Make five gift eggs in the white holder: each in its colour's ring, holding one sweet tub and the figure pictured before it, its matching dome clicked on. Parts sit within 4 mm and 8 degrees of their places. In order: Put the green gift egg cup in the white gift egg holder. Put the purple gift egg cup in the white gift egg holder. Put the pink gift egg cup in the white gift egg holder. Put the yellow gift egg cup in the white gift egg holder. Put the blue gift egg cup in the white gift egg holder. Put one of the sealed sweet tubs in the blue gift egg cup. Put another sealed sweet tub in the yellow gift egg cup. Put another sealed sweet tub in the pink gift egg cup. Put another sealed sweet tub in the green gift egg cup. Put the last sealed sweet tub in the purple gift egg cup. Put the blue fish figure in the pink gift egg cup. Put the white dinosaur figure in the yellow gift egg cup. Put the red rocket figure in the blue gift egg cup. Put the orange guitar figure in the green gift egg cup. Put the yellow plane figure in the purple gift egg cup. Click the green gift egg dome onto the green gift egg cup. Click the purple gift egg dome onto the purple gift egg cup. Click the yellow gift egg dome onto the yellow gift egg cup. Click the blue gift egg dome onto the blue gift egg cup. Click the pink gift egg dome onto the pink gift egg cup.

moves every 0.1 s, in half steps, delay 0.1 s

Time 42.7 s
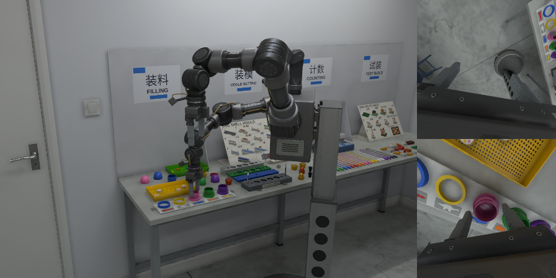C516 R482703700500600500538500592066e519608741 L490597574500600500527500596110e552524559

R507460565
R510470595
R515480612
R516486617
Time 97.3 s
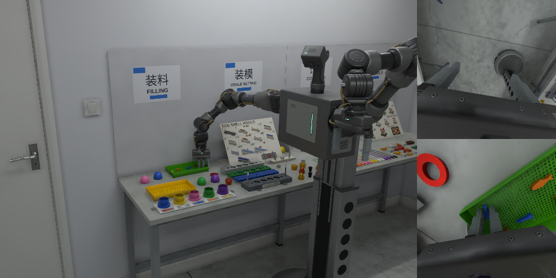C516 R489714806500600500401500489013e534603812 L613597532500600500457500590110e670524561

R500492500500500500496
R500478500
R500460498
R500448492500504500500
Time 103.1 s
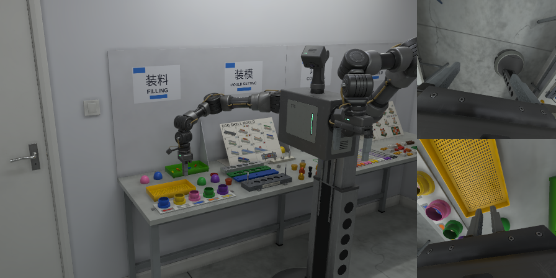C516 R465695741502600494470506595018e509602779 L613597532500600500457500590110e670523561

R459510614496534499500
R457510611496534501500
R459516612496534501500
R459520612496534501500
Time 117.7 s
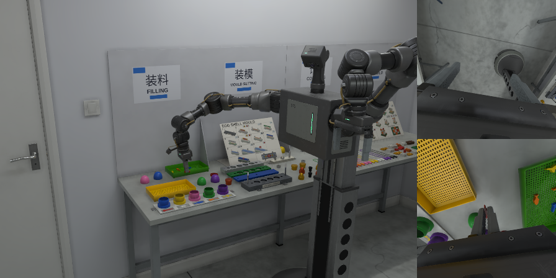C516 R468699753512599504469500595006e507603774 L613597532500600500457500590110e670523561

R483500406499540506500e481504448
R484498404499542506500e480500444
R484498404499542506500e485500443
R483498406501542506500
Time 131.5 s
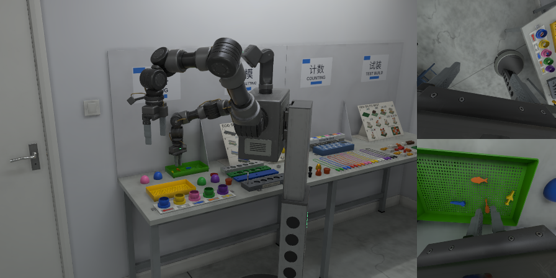C516 R453707805501600500430501429018e508615796 L453597577500600500531500595110e514523559

hold
R500502500500502502500
R500508500500504502500
R500512500500508502500
R500516500500514500500
R500520500500516500500
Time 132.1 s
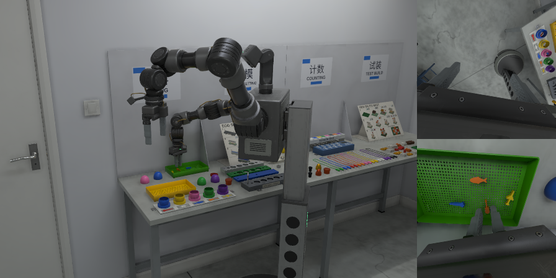C516 R452708805500600500427500431018e508617796 L453597577500600500531500595110e514523559

R500528500500510500500
R500528500
R500522500
R500512500
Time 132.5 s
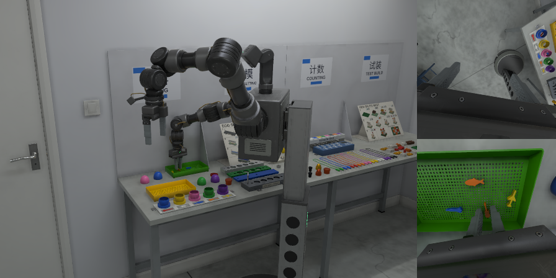C516 R453713804500600500423500436018e507620793 L453597577500600500531500595110e514523559

hold
hold
hold
R500498500500500500489
hold
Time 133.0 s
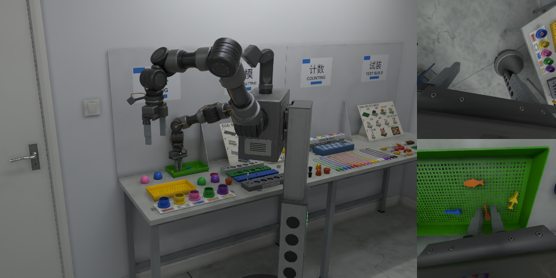C516 R452714804500600500423500436018e507620793 L453597577500600500531500595110e514523559

R500500500
hold
R500494500
R500480500500502500497
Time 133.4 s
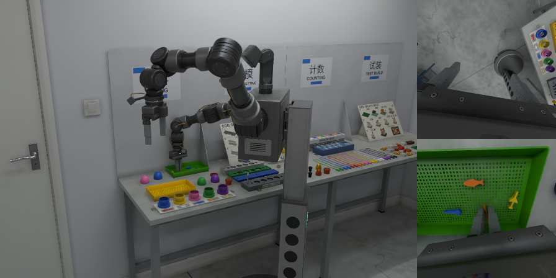C516 R452714804500600500423500436009e507620793 L453597577500600500531500595110e514523559

R500462498500500500500
R503450495500494500500
R511448480500486500500
R522454460500474500500e526470545
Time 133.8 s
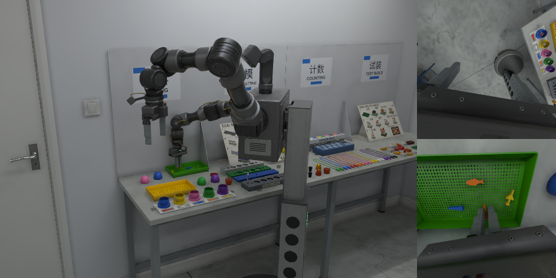C516 R453707804500600500425500434009e509615799 L453597577500600500531500595110e514523559

R531466439500466500500e525476541
R535474430498460500500e519476531
R538480425498460500500e515474524
R537484422498460500500e505470514
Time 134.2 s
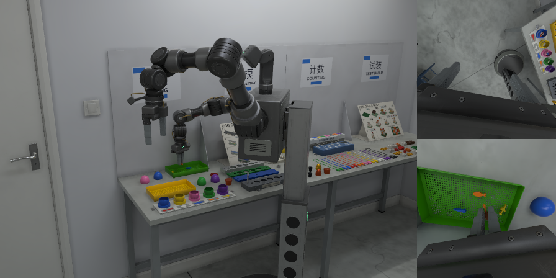C516 R458700792499600500442500419009e514610806 L453597577500600500531500595110e514523560

R539488423500460498500e499472504
R537488420500458498500e493480496
R539490421500458498500e493490494
R537490420498458500500e488482491
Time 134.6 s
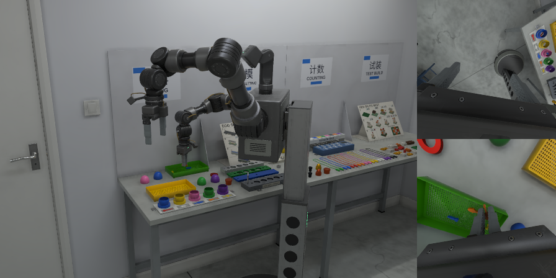C516 R466698777500600501467500406009e513606806 L453597577500600500531500595110e514524560

R539492423498460500500e483478486
R538494425498460500500e480484481
R539496423500460500500
R539496423500460500500
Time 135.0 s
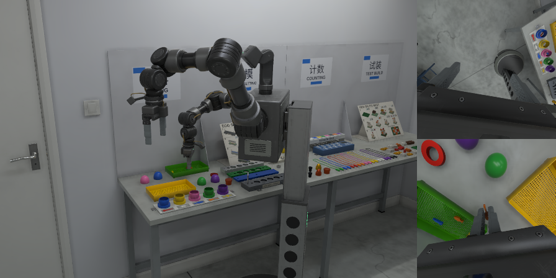C516 R474696762499600500494500400009e510603803 L453597577500600500531500595110e514523560

R539496421500460498500e469492464
R537498422498460500500e465482457
R537498422498460500500e464484452
R539500423500460500500
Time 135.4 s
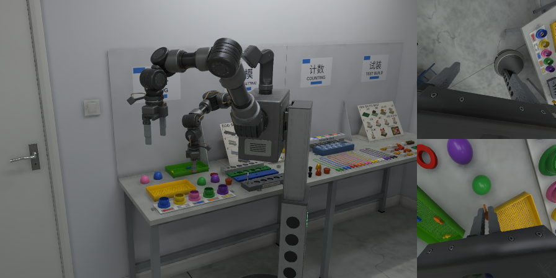C516 R481696746499600500521500402009e504601795 L453597577500600500531500595110e514523559

R539500423500460500500
R537502420500458500500
R537504420500458498500
R537506420500458498500e462492427
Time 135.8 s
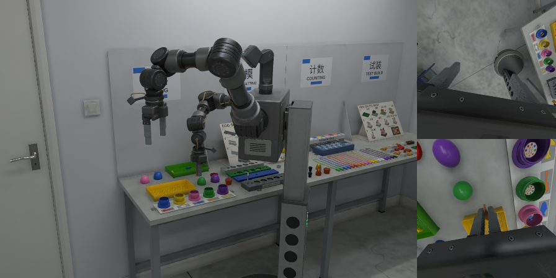C516 R489696731499600500548500412009e497602784 L453597577500600500531500595110e514523559

R539508423500460500500e463486421
R538510427500460500500e469496423
R535514430500462500500e476512429
R529520439500468500500e482520438
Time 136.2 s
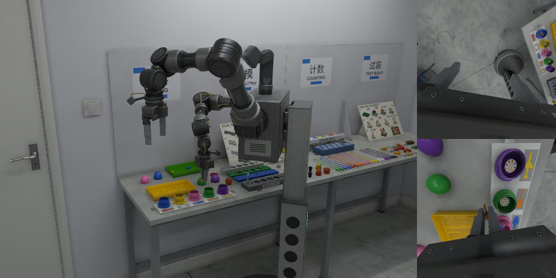C516 R496698716500600500570500429009e491602768 L453597577500600500531500595110e514523560

R520522458500476500500e489520450
R514522477500484500500e494516472
R504516491498490500500
R500508498498496500500
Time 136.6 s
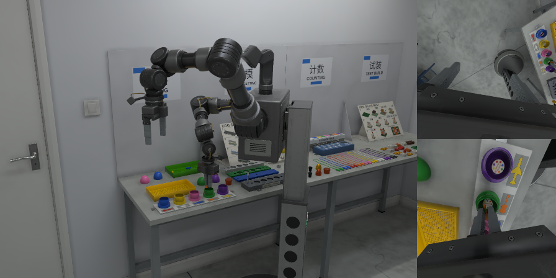C516 R500702708500600500580500440009e489605761 L453597577500600500531500595110e514523560

hold
hold
hold
R504508501
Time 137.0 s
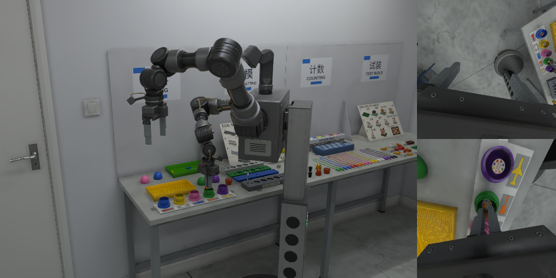C516 R500702708500600500581500441009e489605761 L453597577500600500531500595110e514523560

R505518503502500500500
R503530503
R501534502
R500528500
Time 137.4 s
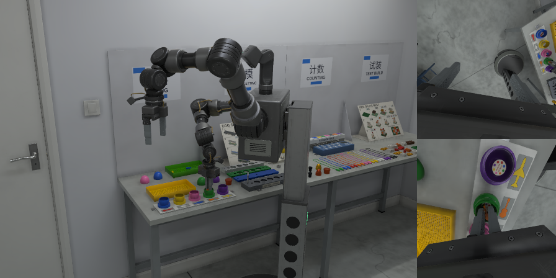C516 R501707709500600501581500441009e490610761 L453597577500600500531500595110e514523560

R500520500
hold
hold
hold
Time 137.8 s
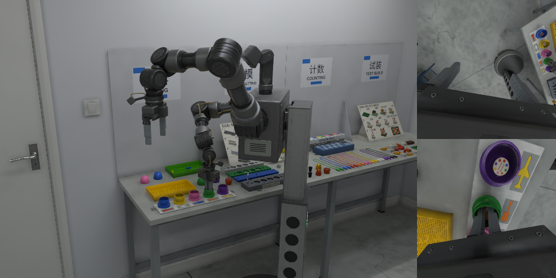C516 R501710709500600500581500441009e490612761 L453597577500600500531500595110e514523560

R500500500500500500509
hold
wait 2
R502498500
R502486500
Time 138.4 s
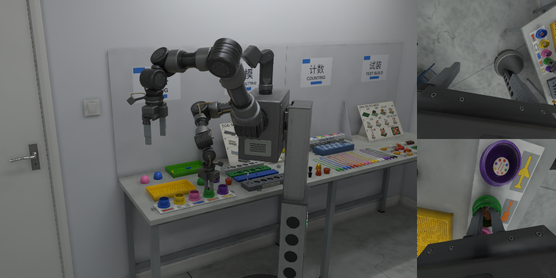C516 R500710709500600500581500441018e490612761 L453597577500600500531500595110e514523560

R500472500498500500500
R497458503
R491450512500504500500
R475454537500508500500
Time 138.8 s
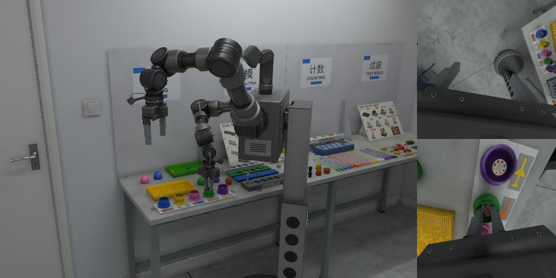C516 R500704709500600500581500441018e490606763 L453597577500600500531500595110e514523560

R458462564500514500500
R445472586500518500500e524460582
R438480596500520500500e531464587
R435486600500520500500e534470582
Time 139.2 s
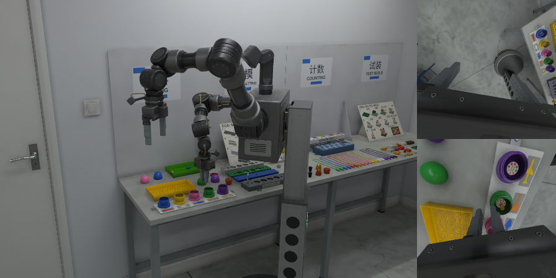C516 R492697722500600500574500433018e494598777 L453597577500600500531500595110e514523560

R433490599500520500500
R433492599500520500500
R433494599500520500500
R433498599500520500500
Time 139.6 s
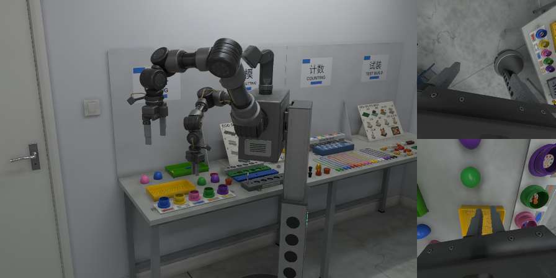C516 R479695741500600500565499424018e501595791 L453597577500600500531500595110e514523560

R433500599500520500500
R435502600500520500500e517492525
R436504598502520500500
R434506597501520502500
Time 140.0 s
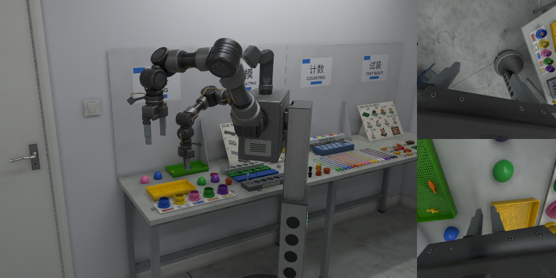C516 R465695761501600499554499416018e504594796 L453597577500600500531500595110e514523560

R434510597501520502500
R435514600500520500500
R436518596500520500500
R443522583502518500500
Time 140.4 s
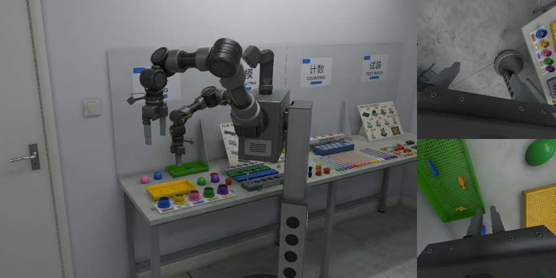C516 R452697780501600499542499409018e503598794 L453597577500600500531500595110e514523560

R453526569502514500500
R469526544501510502500
R482524523501506502500
R494514507
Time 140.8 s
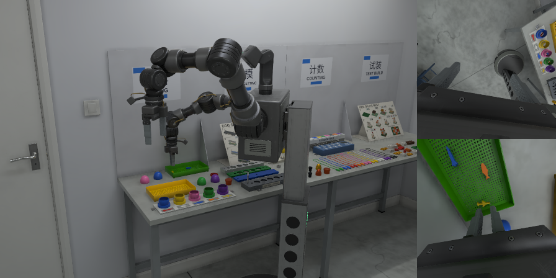C516 R444702792500600499533499406018e499605788 L453597577500600500531500595110e514523560

hold
hold
R500500500500502500500
hold
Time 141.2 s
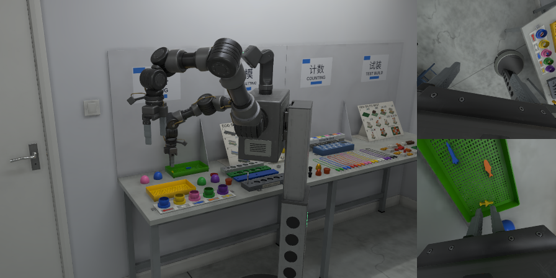C516 R444703793500600500533500405018e499606787 L453597577500600500531500595110e514523560

hold
hold
R502500500500500500527
hold
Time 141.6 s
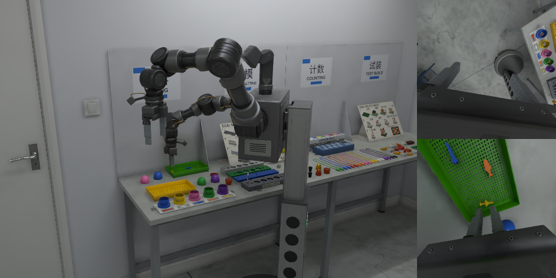C516 R444703793500600500532500405020e499606787 L453597577500600500531500595110e514523560

R500500500
hold
hold
hold
R502504500
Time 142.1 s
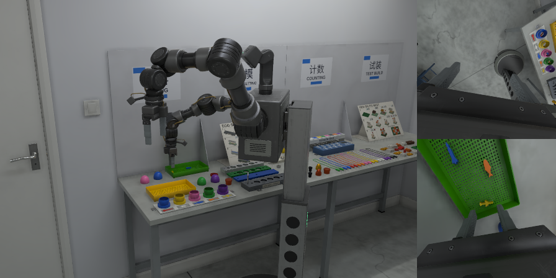C516 R443703793500600500532500405045e499606787 L453597577500600500531500595110e514523560

R502512500
R502524500
R502538500
R502542500
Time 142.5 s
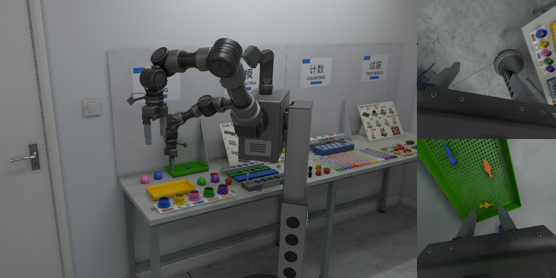C516 R444708793500600500532500405045e499609785 L453597577500600500531500595110e514523560

R502538500
R502528500
R500520500
R498510500
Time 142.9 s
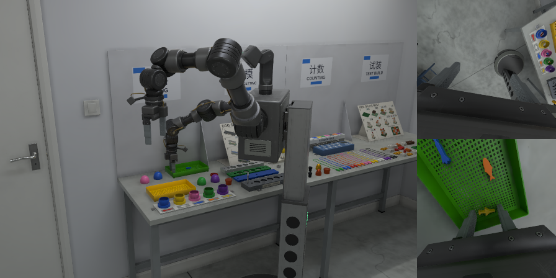C516 R444714793500600500532500405045e499615782 L453597577500600500531500595110e514523560

hold
hold
hold
R502500500500500500487
hold
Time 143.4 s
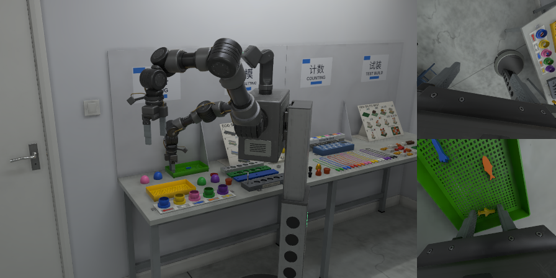C516 R444714793500600500532500405045e498615782 L453597577500600500531500595110e514523560

hold
hold
R500492500
R500478500500500500494
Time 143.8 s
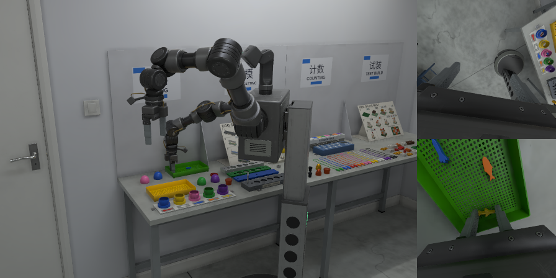C516 R444714793500600500532500405036e499615782 L453597577500600500531500595110e514523560

R502460500500498500500
R503448495500496500500e505446530
R521446482500492500500
R543452457500486500500
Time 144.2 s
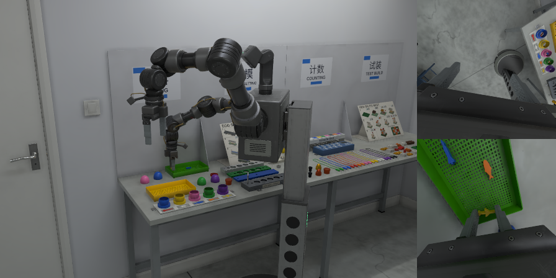C516 R445705792500600500534500406036e500605789 L453597577500600500531500595110e514523560

R567460436500480500500
R580470422499476498500
R586476415499476498500
R589482412499476498500e520480527
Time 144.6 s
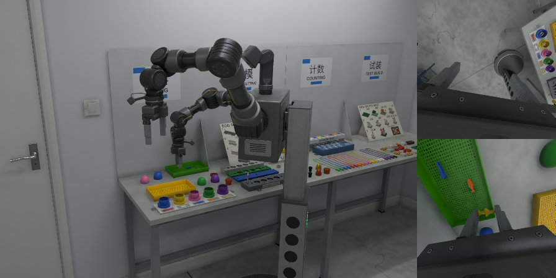C516 R460699778500600500548500412036e507597800 L453597577500600500531500595110e514523560

R589488410498474500500e511482515 Le500500498
R589492410498474500500
R589492410500474498500
R589494412500474498500
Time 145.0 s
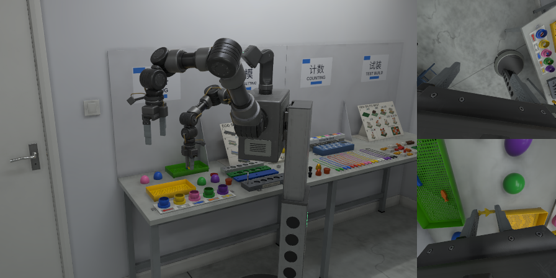C516 R477696761499600500562501421036e509595802 L453597577500600500531500595110e514523560

R589496410499474498500
R589500410499476498500e472510463
R589500412500476498500e462508450
R589504412500474500500e457512438
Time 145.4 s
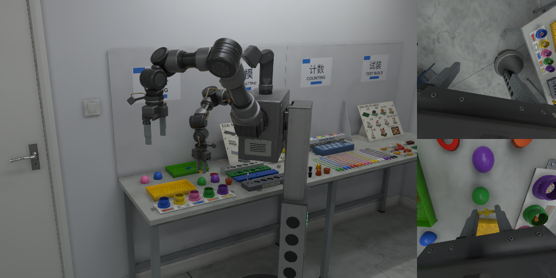C516 R495696743500600500574500433036e503596795 L453597577500600500531500595110e514523560

R589506412500474500500
R586510414500476498500
R581516418500476498500
R572522429498478500500
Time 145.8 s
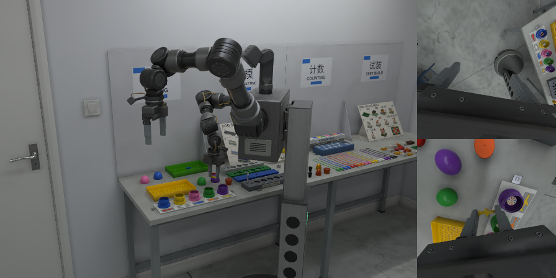C516 R512698726500600500585500447036e494602778 L453597577500600500531500595110e514523559

R556524445498484500500
R535522467500490500500
R516518483500494500500
hold
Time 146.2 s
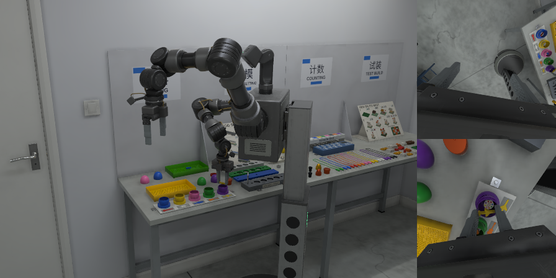C516 R520702718500600500589500454036e491609766 L453597577500600500531500595110e514523559

hold
hold
hold
R498504500
R498508500
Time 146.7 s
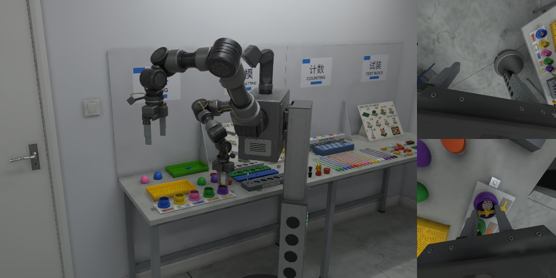C516 R520702718500600500589500455036e491610766 L453597577500600500531500595110e514523559

R498510501
R500508502
hold
hold
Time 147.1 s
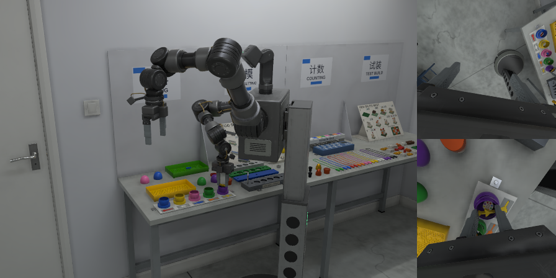C516 R519704718500600500589500455036e492611767 L453597577500600500531500595110e514523559

hold
R500500498500500500512
hold
R500500500
hold
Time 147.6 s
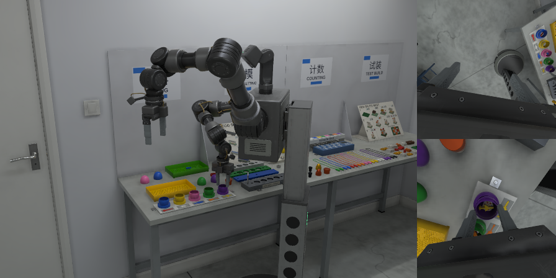C516 R519704718500600500589500455048e492611767 L453597577500600500531500595110e514523559

R500494502
R500486502
R491476510500498500500
R479472526
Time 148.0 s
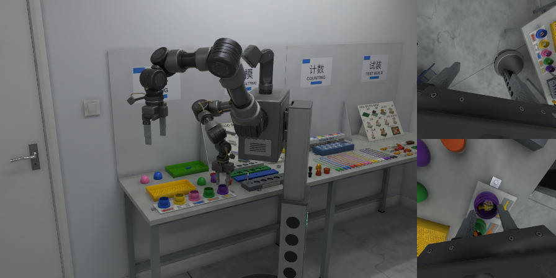C516 R519702718500600500589500455048e492609767 L453597577500600500531500595110e514523559

R460472546500496500500e516456561
R444480565500496500500e529458587
R434488579500496500500e541464598
R433494585500496500500e547472597
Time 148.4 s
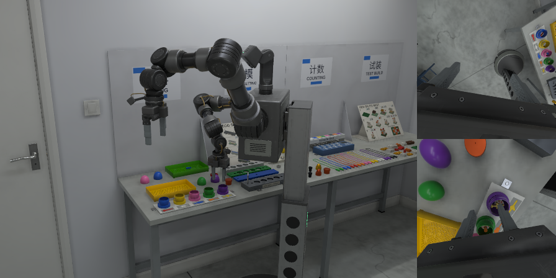C516 R511698728500600500590500457048e496601783 L453597577500600500531500595110e514524560

R431500584500494500500
R432506580
R435512575500496500500
R446518563500496500500
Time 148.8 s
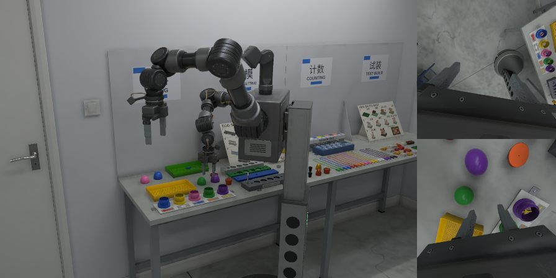C516 R497698744500600500592500460048e505598797 L453597577500600500531500595110e514524560

R460522546
R477522527
R491516512501498502500
hold
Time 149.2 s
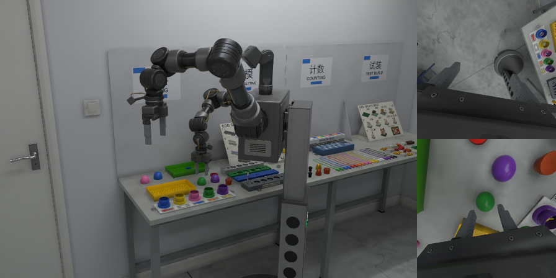C516 R490702752501600500592499462048e508601801 L453597577500600500531500595110e514524560

R500502500
hold
hold
R500500500500500500516
hold
